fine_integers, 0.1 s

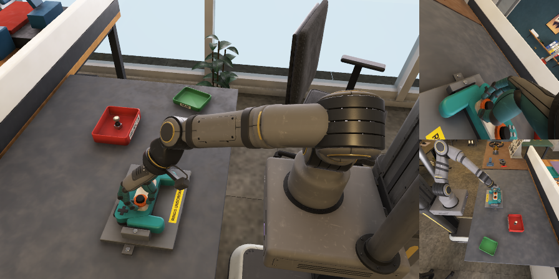R 469 121 940, -2 0 -100, 95 31 -2, 21, tips 12 23 104, 23 53 105, 5 61 105. Base. Camera 264 524 1560, 8 -71 -70, -99 -13 1
46853,12092,93977,-18398,-25214,165,2106,1207,2341,10358,2292,5309,10511,539,6105,10465,0,0,0

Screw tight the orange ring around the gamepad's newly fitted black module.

47221,11651,94049,-25559,-18319,76,420,1807,3841,9858,1794,4588,10171,502,4868,10131,0,0,0
